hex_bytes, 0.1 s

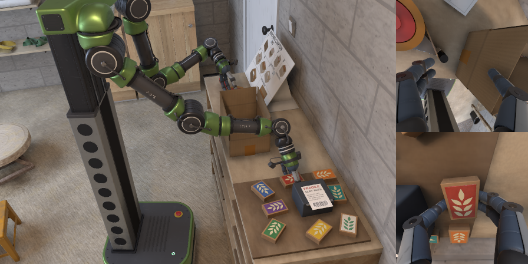R 293 1161 1146, 17 98 5, -26 0 97, 51, tips 0 -33 145, 12 34 146, -12 34 146. L 83 1045 1673, 29 88 -39, 33 -47 -82, 99, tips 0 59 145, 12 -58 146, -12 -58 147. Base. Camera 1193, -5 61 79, 100 8 0

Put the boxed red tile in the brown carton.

7E9803796800800800B7A8007EC80D80080080080080080080080080080080080035B800800800800800800800800800800800800
